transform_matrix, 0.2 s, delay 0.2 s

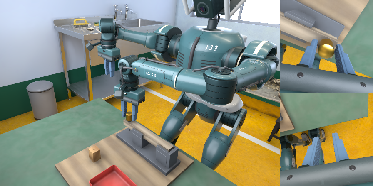R 346 -297 216, 0 0 -100, -1 -100 0, 25. L 417 -78 122, 0 0 -100, 22 -98 0, 36. Base. Camera 851 422 563, -62 -64 -46, -72 69 2
right matrix: 1.000 -0.009 0.000 0.346 -0.009 -1.000 0.004 -0.297 0.000 -0.004 -1.000 0.216; gripper: 0.025
left matrix: 0.976 0.218 0.002 0.417 0.218 -0.976 0.004 -0.078 0.002 -0.003 -1.000 0.122; gripper: 0.036
base: 0.000 0.000 0.000

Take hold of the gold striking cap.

right matrix: 1.000 -0.009 0.000 0.345 -0.009 -1.000 0.004 -0.297 0.000 -0.004 -1.000 0.216
left matrix: 0.435 0.900 0.005 0.417 0.900 -0.435 0.003 -0.078 0.005 0.003 -1.000 0.122
